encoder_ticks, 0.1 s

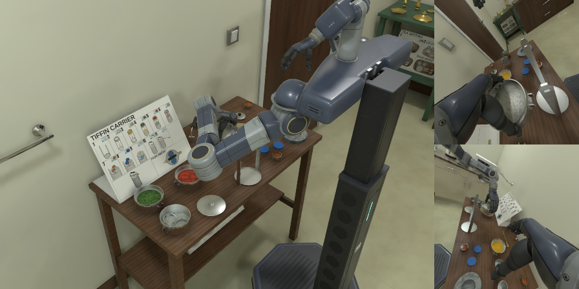R joints 66 50 -31 100 98 -115 -32, 376 -287 369, -4 31 -95, 50 83 24, 96, tips 15 -12 123, 21 106 124, 4 106 125, -13 107 122, -28 104 102. L joints 59 69 -93 101 95 -61 -40, 426 120 212, -3 -5 -100, -23 97 -5, 96, tips 15 13 122, 22 -112 121, 4 -112 124, -13 -108 121, -28 -103 103. Torso joints 664. Base. Camera -496 1176 1255, 53 -58 -62, -74 -68 0
2803,2616,1696,3185,3162,737,1681,96,15,-12,123,21,106,124,4,106,125,-13,107,122,-28,104,102,2717,2835,995,3198,3130,1357,1591,96,15,13,122,22,-112,121,4,-112,124,-13,-108,121,-28,-103,103,664,0,0,2048

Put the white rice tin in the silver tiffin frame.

2803,2617,1696,3186,3162,737,1681,96,15,-12,123,21,106,124,4,106,125,-13,107,122,-28,104,102,2736,2873,1005,3263,3077,1389,1755,95,11,-2,124,20,-97,125,6,-96,126,-11,-100,123,-28,-103,103,664,0,0,2048
